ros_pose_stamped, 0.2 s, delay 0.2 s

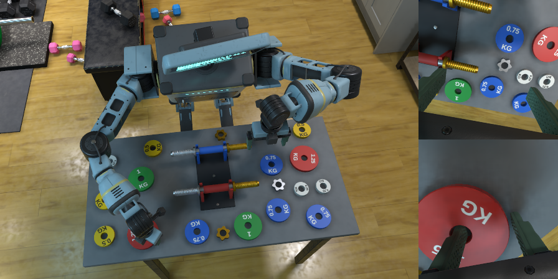R 632 -279 813, -1 0 -100, 59 81 -1, 60. L 430 177 1088, 0 0 -100, 0 100 0, 110. Base. Camera 983 -60 2151, -49 3 -87, 12 99 -2
right_pose: {position: {x: 0.6318, y: -0.2795, z: 0.8130}, orientation: {x: -0.310, y: -0.951, z: 0.002, w: 0.002}}
right_gripper: {position: 0.0597}
left_pose: {position: {x: 0.4302, y: 0.1767, z: 1.0884}, orientation: {x: 0.000, y: -1.000, z: 0.000, w: 0.000}}
left_gripper: {position: 0.1100}
base: {forward: 0.0000, left: 0.0000, turn_left: 0.000}

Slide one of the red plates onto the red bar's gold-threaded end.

right_pose: {position: {x: 0.6323, y: -0.2798, z: 0.8122}, orientation: {x: -0.314, y: -0.949, z: 0.002, w: 0.001}}
right_gripper: {position: 0.0196}
left_pose: {position: {x: 0.4302, y: 0.1767, z: 1.0883}, orientation: {x: 0.000, y: -1.000, z: 0.000, w: 0.000}}
base: {forward: -0.0002, left: 0.0001, turn_left: 0.000}
